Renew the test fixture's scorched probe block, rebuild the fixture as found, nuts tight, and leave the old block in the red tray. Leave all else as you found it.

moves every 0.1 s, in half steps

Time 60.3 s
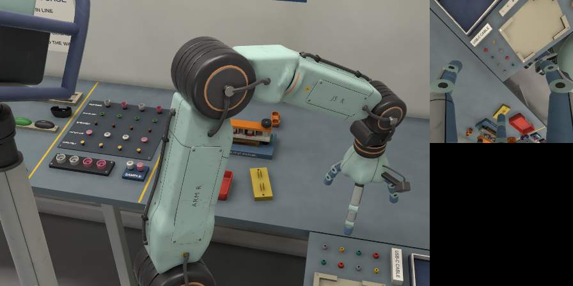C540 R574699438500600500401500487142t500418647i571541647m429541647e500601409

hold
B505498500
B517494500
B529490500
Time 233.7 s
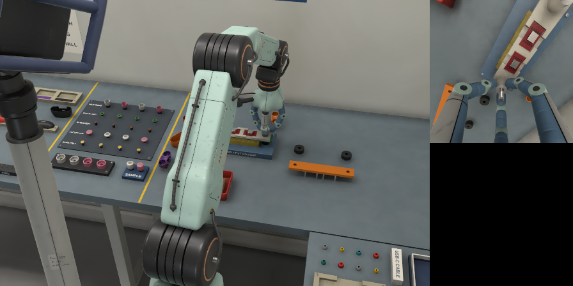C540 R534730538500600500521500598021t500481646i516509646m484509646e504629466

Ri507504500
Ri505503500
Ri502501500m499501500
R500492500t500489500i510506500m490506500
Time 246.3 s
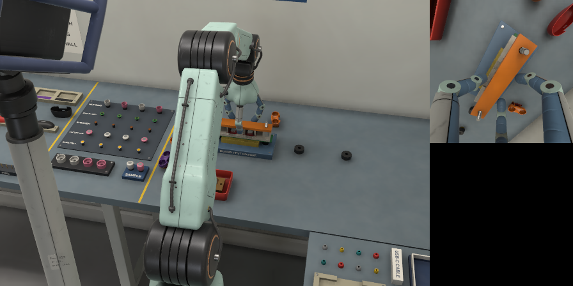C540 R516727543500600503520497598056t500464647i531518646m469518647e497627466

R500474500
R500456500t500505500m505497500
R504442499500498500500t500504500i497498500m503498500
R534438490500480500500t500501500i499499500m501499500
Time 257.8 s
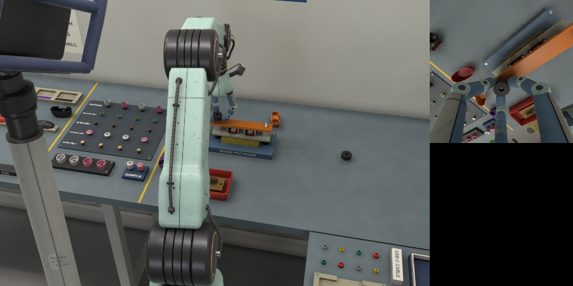C540 R498722545500600500521500402027t500479646i519511646m481510646e489626466

R500502500500402500500t500494500i505503500m495504500
R500500500500386500500t500495500
R500498500500384500500
R502500501499384502500
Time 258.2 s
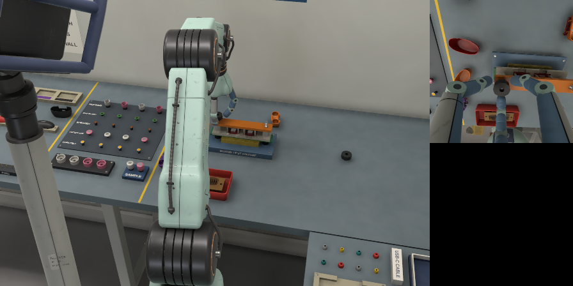C540 R498722545501600500585500447039t500473646i524514646m476514646e489626466

R502500501499384502500
R500500500500384500500
R500500500500386500500
R500500500500386500500
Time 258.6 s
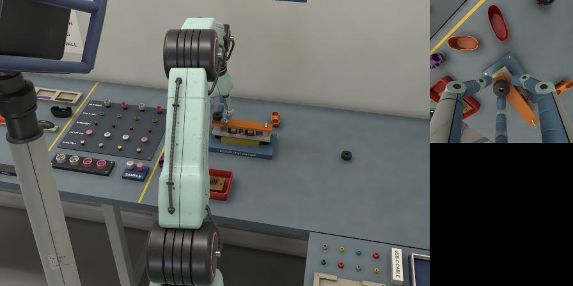C540 R498722545500600500595500532039t500473646i524514646m476514646e489626466

R500500500500386500500
R500500500499386502500
R500500500499386502500
R500500500500384500500
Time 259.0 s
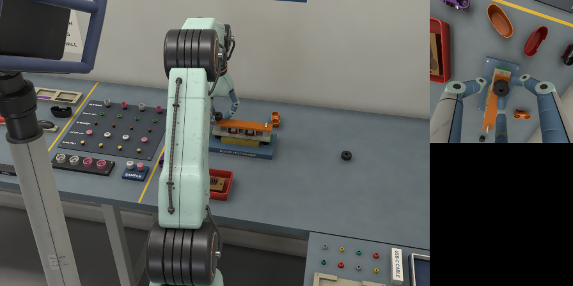C540 R498722545500600500537500593039t500473646i524514646m476514646e489626466

R500500500500382500500
R500500500500384500500
R500500500500386500500
R500500500500384500500
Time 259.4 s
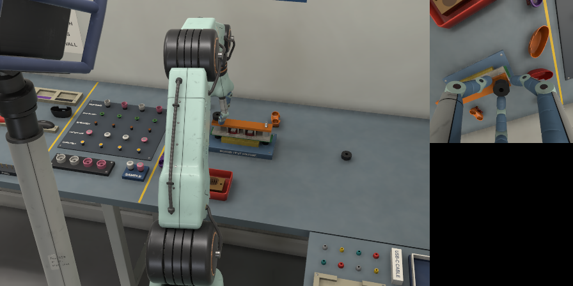C540 R498722545500600500451500587039t500473646i524514646m476514646e489626466

R500500500500384500500
R500500500500384500500
R500500500500386500500
R500500500500386500500
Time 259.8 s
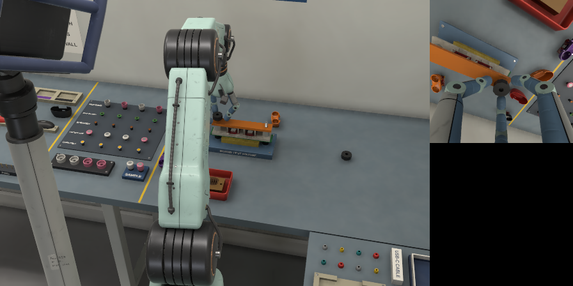C540 R498722545500600500402500518039t500473646i524514646m476514646e489626466

R500500500500386500500
R500500500500384500500
R500500500500386500500
R500500500500384500500
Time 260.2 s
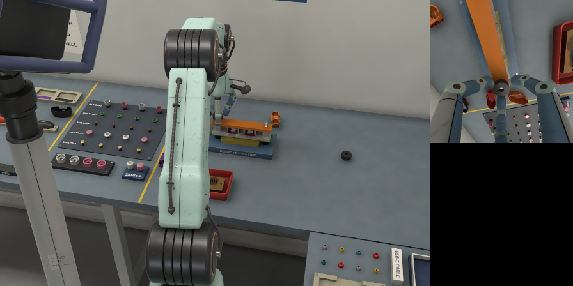C540 R498722545500600500423500436039t500473646i524514646m476514646e489626466

R500500500500392500500
R500500500500434500500
R500500500500476500500
hold
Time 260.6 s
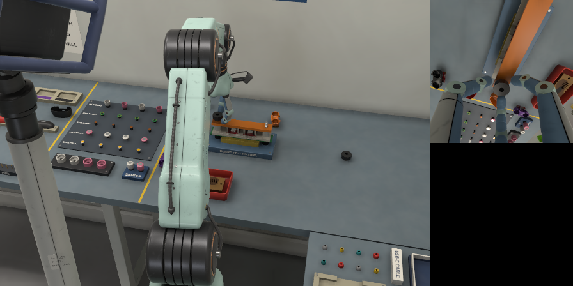C540 R498722545500600500466500406039t500473646i524514646m476514646e489626466

hold
R500500500500502500500t500504500i496498500m504498500
R500500500500504500500
R500500500500504500500t500504500i496498500
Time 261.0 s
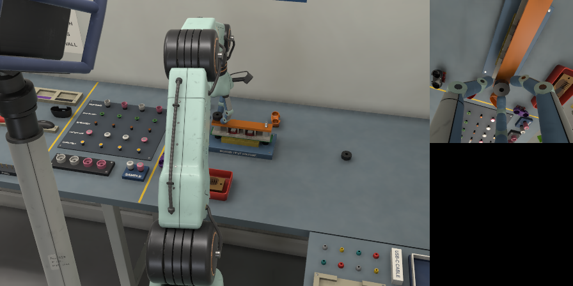C540 R498722545500600500465500406034t500475646i522513647m478513646e489626466

R500500500500506500500t500504500i496498500m504498500
R500500500500516500500t500504500i496498500m504498500
R500500500500532500500t500509496i487492494m512493494
R500500500500566500500t500522489i473484482m527484483
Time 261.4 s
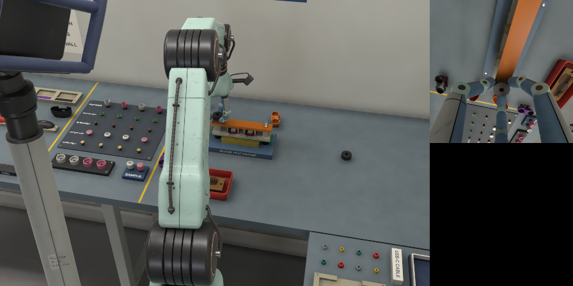C540 R498722545500600500452500412026t500480646i518510647m482511646e489626466

R500500500501600498500t500527484i466481474m533480475
R500500500501614498500t500525485i468483476m530482477
R500498500500614500500t500523487i468485478m529483479
R500498500500614500500t500522487m528483480
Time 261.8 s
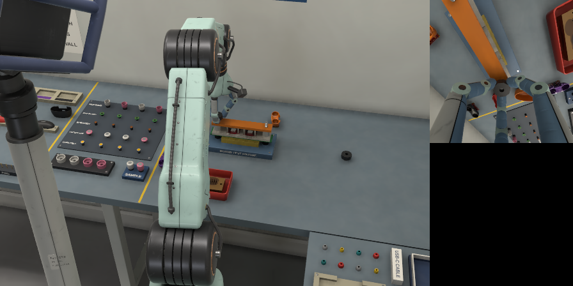C540 R499723545500600500403500474022t500482645i518508645m484510645e489626466

R500498500500614500500t500522488i469486479
R500498500500616500500m527483481
R500498500500614500500
R498498499501616498500
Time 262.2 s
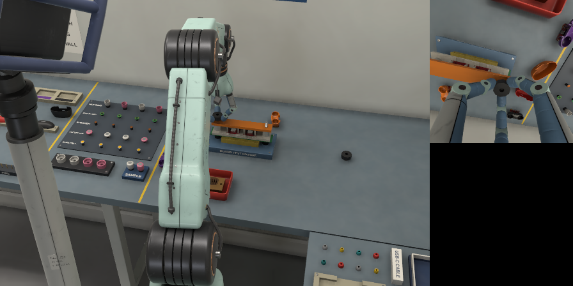C540 R499723545500600500418500557022t500481645i518509645m484510645e489626466

R498498499501616498500
R500498500500616500500t500521488i470487480m527484481
R500498500502614501500
R499498502500614500500
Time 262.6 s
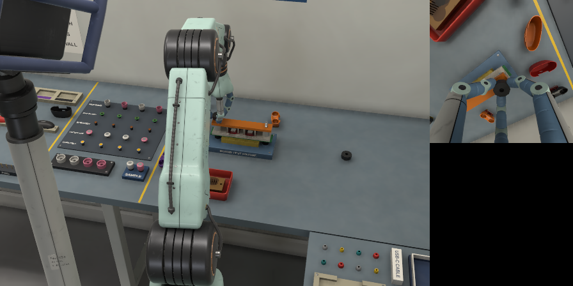C540 R499723545500600500492500600022t500481645i517509645m483509645e489626466

R499498502500614500500
R499498502501616498500
R500498500501614498500
R500498500502614501500t500522487i469486479m528484480
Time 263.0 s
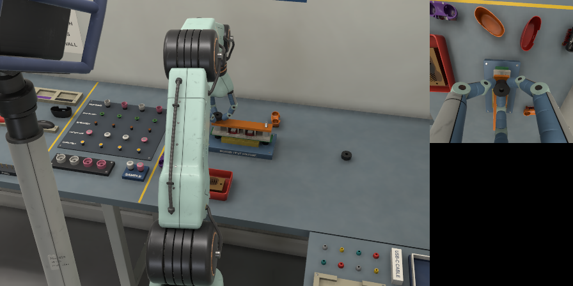C540 R498723545501600500571500570022t500481645i517509645m483509645e489626466

R499498502502614501500
R499498502500616500500
R500498500500616500500
R502498501500616500500t500522487i469485478m530483479
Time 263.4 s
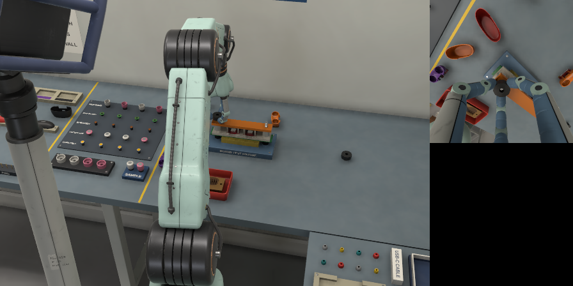C540 R498723545500600500600500490022t500482645i517510645m483509645e489626466

R502498501501616498500
R500498500501616498500
R500498500500614500500
R500498500500614500500
